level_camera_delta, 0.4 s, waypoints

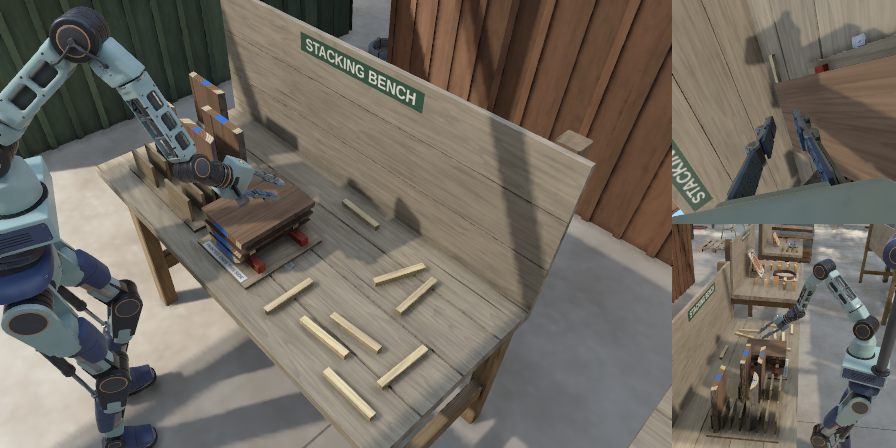R -166 934 1120, 58 64 51, -48 77 -42, 32. Base. Camera 1144, 1 69 72, 100 -1 0

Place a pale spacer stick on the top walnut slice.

R501501500500500500500 B585437500
